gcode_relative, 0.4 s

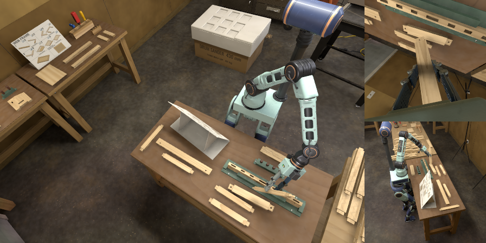R 504 298 224, 58 -21 -79, -35 81 -47, 44. Base. Camera 943 177 1353, -42 -37 -83, -53 84 -11

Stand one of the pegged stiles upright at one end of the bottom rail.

G91 G1 X-37.3 Y84.0 Z12.6 A17.1 B-6.0 C-10.9 S34.3
